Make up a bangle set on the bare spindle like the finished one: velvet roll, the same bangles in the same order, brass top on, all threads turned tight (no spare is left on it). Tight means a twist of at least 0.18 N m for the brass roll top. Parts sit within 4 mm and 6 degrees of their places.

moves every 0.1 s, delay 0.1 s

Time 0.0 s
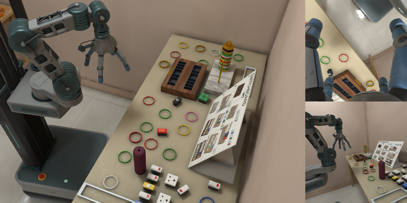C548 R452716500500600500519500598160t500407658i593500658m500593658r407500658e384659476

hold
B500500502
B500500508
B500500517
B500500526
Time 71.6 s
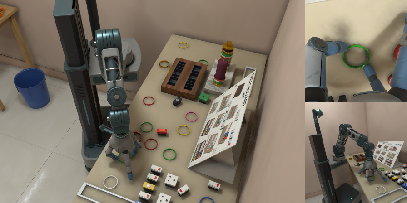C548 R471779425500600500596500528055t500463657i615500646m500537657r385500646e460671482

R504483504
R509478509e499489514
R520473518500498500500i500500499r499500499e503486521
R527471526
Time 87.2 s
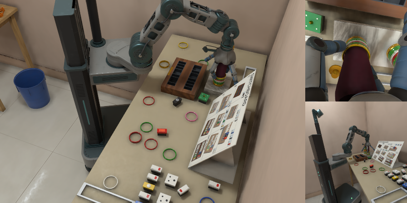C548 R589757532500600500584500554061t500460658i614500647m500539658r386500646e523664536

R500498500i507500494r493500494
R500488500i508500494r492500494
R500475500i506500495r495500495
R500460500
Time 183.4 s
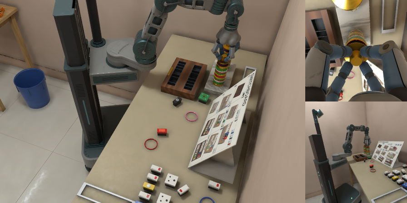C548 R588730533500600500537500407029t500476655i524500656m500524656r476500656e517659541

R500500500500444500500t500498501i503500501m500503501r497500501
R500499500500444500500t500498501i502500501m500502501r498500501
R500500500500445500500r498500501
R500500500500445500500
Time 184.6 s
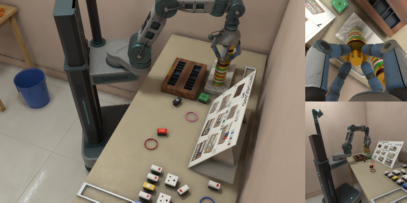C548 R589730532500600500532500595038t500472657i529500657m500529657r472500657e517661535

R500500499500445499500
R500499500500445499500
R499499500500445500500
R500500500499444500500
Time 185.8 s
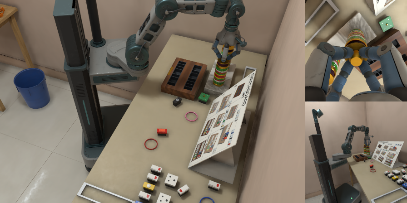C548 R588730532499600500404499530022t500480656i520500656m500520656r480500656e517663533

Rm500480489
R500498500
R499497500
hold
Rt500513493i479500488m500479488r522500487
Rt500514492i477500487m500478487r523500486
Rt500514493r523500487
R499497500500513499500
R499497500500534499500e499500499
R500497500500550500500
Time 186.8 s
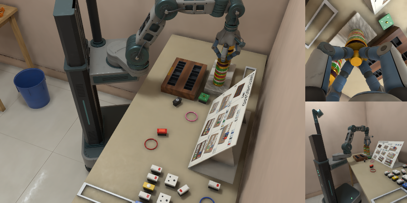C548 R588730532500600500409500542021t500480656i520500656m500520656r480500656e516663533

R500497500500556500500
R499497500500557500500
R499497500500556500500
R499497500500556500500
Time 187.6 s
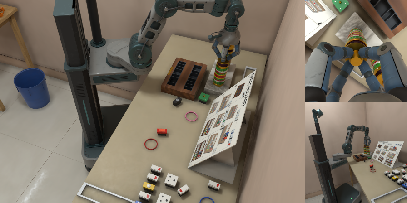C548 R589730532500600500547500588021t500480656i520500656m500520656r480500656e516661535

R499497500500556500500
R499497500500556500500
R499497500500556500500
R499497500500556500500
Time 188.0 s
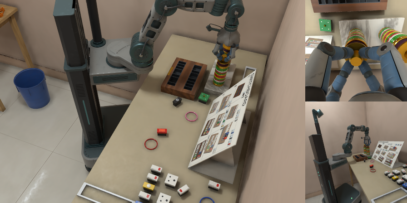C548 R589730532500600500597500526021t500480656i520500656m500520656r480500656e516660537

R499497500500556500500
R499497500500556500500e501499502
R499497500500556500500
R499497500500556500500
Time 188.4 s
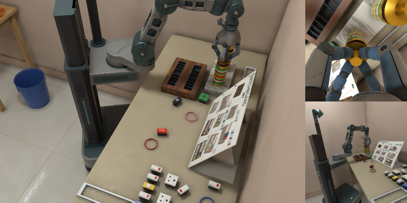C548 R588730532500600500585500447021t500480656i520500656m500520656r480500656e517659539

R499497500500557500500
R499497500500556500500
R500497500500556499500
R500497500500556499500
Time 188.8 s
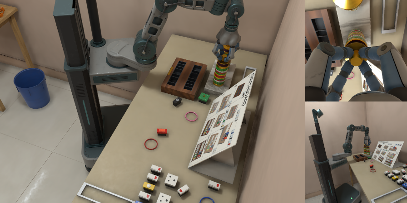C548 R588731532500600500518500402021t500480656i520500656m500520656r480500656e517659541

R500497500500556500500
R500497500500556500500e501499505
R500496500500556500500
R500496500500556500500
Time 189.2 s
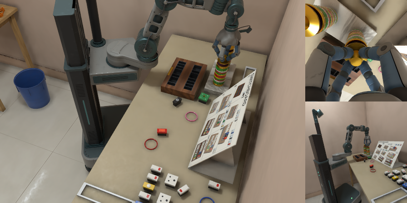C548 R588731532500600500440500420021t500480656i520500656m500520656r480500656e518658544

R500497500500557500500i478499487r523499486
R499497500499544500500t500507497i488499494m500488494r512499494
R499497500499523500500t500499500i500500501m500499500r500500501
R500498500500495500500t500498500i502500500m500502500r498500500
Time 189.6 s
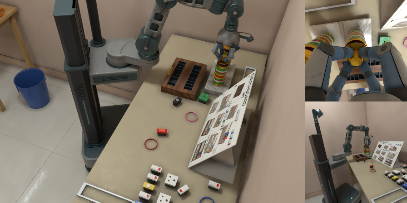C548 R588730532500600500403500477022t500479656i521500656m500520656r480500656e518658547

R500498500500467500500t500496500i504500500m500504500r496500500
R499499500500450500500i503500499r497500499
R499500500500445500500e497502489
R500501500500444500500t500499500i502500500m500502500r497500500
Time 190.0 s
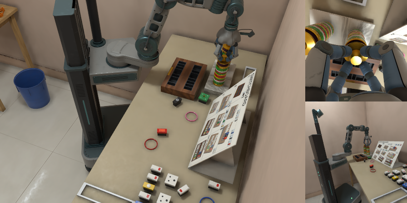C548 R588730532500600500425500434030t500475656i525500656m500524656r476500657e518658546

R500501500500444500500t500498501i503500501m500503501
R500500501500444500500t500498501m500503501r497500501
R500500500500445500500t500498501i502500501
R500500499500445501500
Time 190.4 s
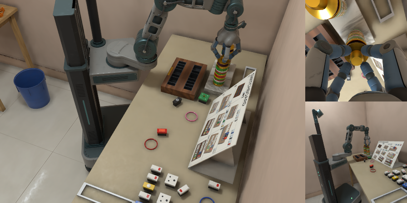C548 R588730533500600499498499400035t500473657i527500657m500527657r473500657e517658543

R500500500500445501500t500499500m500501500
R500500500500445500500t500499500i501500500
R500500500501445500500
R500500500500444500500e500502491
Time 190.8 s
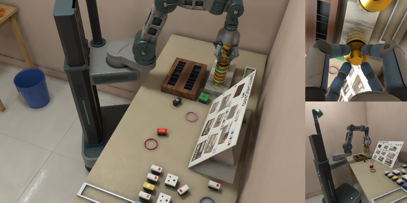C548 R588730532500600500577500437037t500472657i528500657m500528657r472500657e517659540

R500500500500444500500
R499499500500445500500
R500500500500445500500
R500500500500445500500
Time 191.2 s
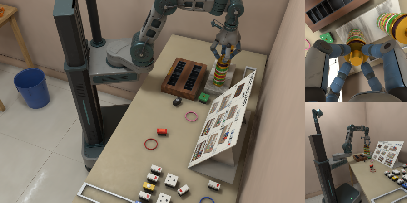C548 R588730532500600500600500503037t500472657i528500657m500528657r472500657e516660538

R500500500500445500500
R500500500500445500500
R500500500500444500500
R500500500500444500500
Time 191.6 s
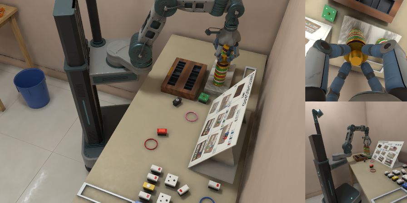C548 R588730532500600500567500575037t500472657i528500657m500528657r472500657e516660536

R500499500499445500500
R500499500499445500500
R500500501500445500500e500504495
R500501500500445500500
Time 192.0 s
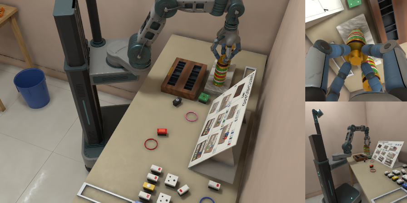C548 R588730533500600500482500598037t500472657i528500657m500528657r472500657e516662534

R500500499500445500500
R500500501500444500500
R500500500500444500500
R500499500500455500500t500511500i489500500m500489500r511500500
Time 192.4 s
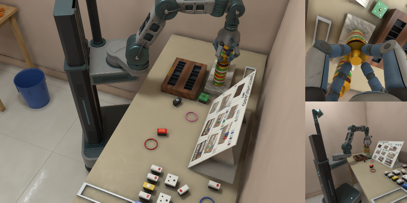C548 R588730532500600500422500562037t500472657i528500657m500528657r472500657e516663533

R500499500500472500500t500504499i494500498m500494498r506500498
R500500500500487500500t500503500i497500500m500497500r504500500
Rt500501500i499500500
Rt500508497i489500496m500490496r511500496
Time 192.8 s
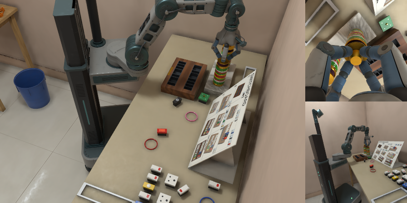C548 R588730532500600500405500530027t500477657i523500657m500523657r478500657e517663533

Rt500514493i480500490m500480490r521500489
Rt500515493i478500489m500478489r523500488
Ri479500489m500480490
R500499500500504499500
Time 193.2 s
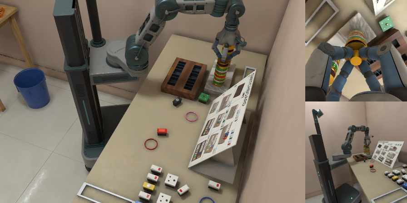C548 R588730532500600500405500530021t500479656i520500656m500520656r480500657e517663533

R500499500500523499500
R500499500500544500500
R500499500500554500500t500514493i478500488m500479489r523500487
R500499500500557500500t500516492i476500487m500477487r525500486e500500500
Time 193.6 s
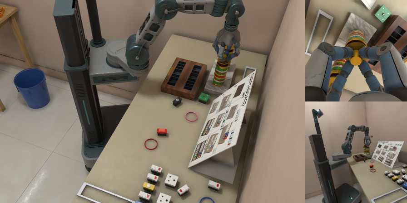C548 R588730532500600500425500567021t500479657i520500656m500520656r480500657e516662533

R500499500500557500500
R500499500500557500500i476500486
R500499500500557500500
R499499500500557500500
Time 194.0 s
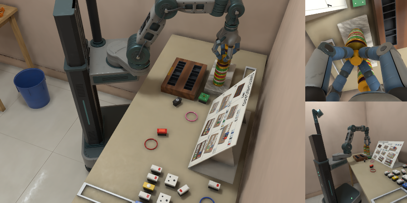C548 R588730532500600500509500600021t500480657i520500656m500520656r480500657e516662534

R499499500500557500500
R499499500500557500500
R499499500500556500500
R499499500500556500500
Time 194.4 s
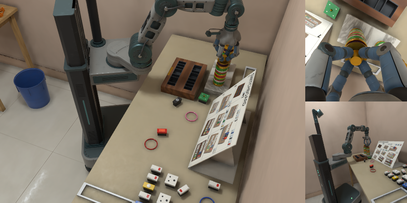C548 R589730532500600500573500568021t500480656i520500656m500520656r480500657e516661536

R499499500500557500500
R499499500501557500500
R499499500501557500500e501500501
R499499500500556500500
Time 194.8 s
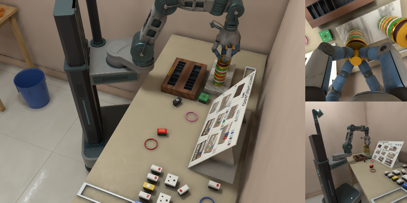C548 R589730532500600500598500481021t500480656i520500656m500520656r480500657e516660538

R499499500500556500500
R499499500500557500500
R499499500500557500500
R499499500500557500500
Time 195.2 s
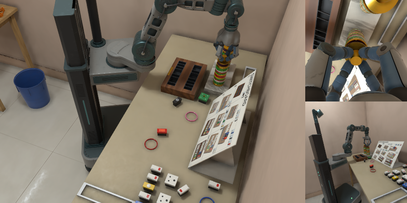C548 R588730532500600500561500421021t500480656i520500656m500520656r480500657e517659540

R499499500500557500500
R500499500500557500500e501499504
R500498500500557500500
R500498500500557500500
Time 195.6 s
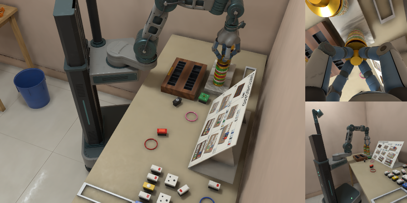C548 R588730532500600500483500401021t500480657i520500656m500520656r480500657e517659542

R500499501500557500500
R500499500500558499500
R500499500500558499500
R500499500500554500500
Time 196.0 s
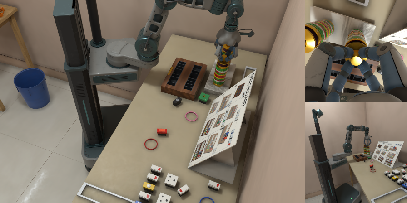C548 R588730532500600500416500445021t500480656i520500656m500520656r480500657e518658545

R500499500500536501500e501500503
hold
hold
hold
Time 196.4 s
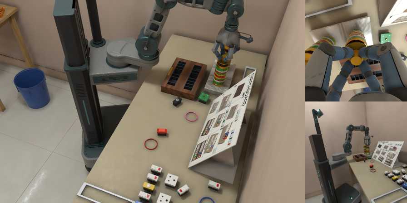C548 R589730532500600500401500483021t500480656i520500656m500520656r480500657e518658547

Rt500508497i487500494m500487494r513500494
Rt500499500i499500500m500499500r499500500
Rt500498500i502500500m500502500r498500500
Rt500496500i504500500m500504500r496500500
R500500500500501500500t500494500i507500500m500507500r493500500
Rt500493500r493500500
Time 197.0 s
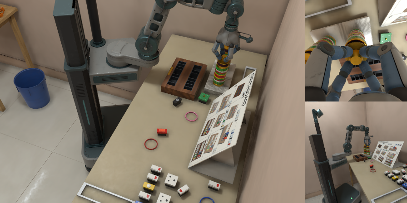C548 R588730532500600500401500484028t500476657i524500657m500523657r477500657e518658547

Rt500496500r495500500
hold
R500494501t500488500i512500500m500512500r488500500
R500484500t500480500i521500500m500521500r480500500
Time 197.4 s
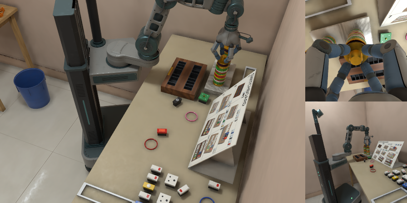C548 R588730532500600500401500484038t500471657i529500657m500528657r471500657e518658547

R497475501500498500500
R493472501500494500500t500491500i511500500
R487470503500489500500
R480469505500485500500
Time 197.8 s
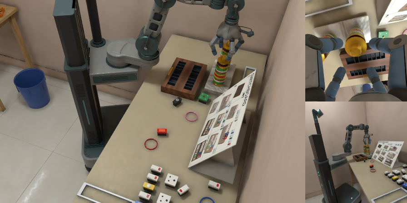C548 R587721533500600500402500480077t500452657i548500657m500548657r452500657e516657548

R475468506500482500500
R472470506500482500500
R474476506500485501500
R479482505500490501500
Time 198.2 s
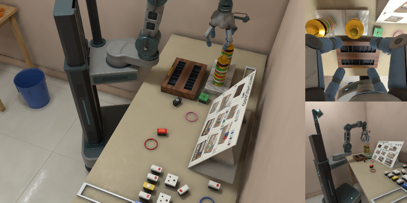C548 R577708535501600500410501457079t500451657i549500657m500549657r451500657e507655549

R487489503500494501500
hold
R499499500
hold
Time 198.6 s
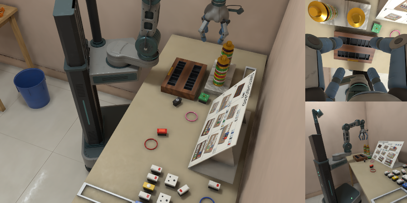C548 R571702537500600500414500448079t500451657i549500657m500549657r451500657e502655549

R500500500
hold
hold
R500501501
hold
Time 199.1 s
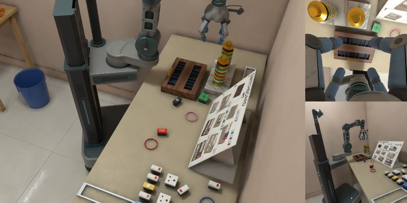C548 R571703537500600500414500448079t500451657i549500657m500549657r451500657e502655549

hold
hold
hold
hold
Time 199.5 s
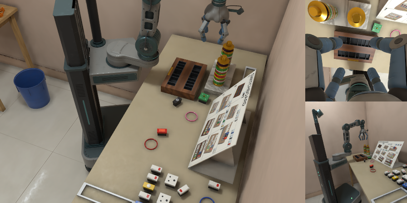C548 R571703537500600500414500448079t500451657i549500657m500549657r451500657e502655550

hold
hold
hold
hold
